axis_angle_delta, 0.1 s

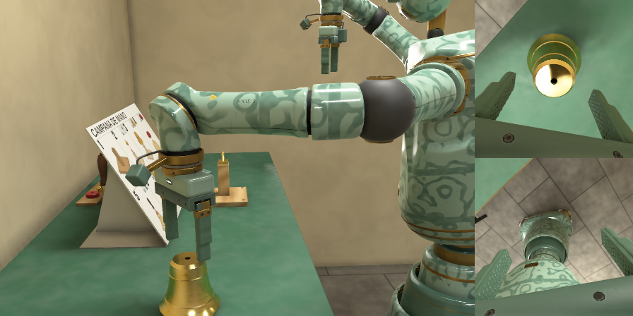R 384 -147 350, 0 0 -100, 0 -100 0, 110. L 441 622 116, -1 0 -100, 87 -49 0, 90. Base. Camera 98 1183 417, 40 -89 -24, -92 -40 -2

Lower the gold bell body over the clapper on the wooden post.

right position: 0.0 0.0 0.0
left position: 0.0 0.0 -2.1
base: 0.0 0.0 0.0
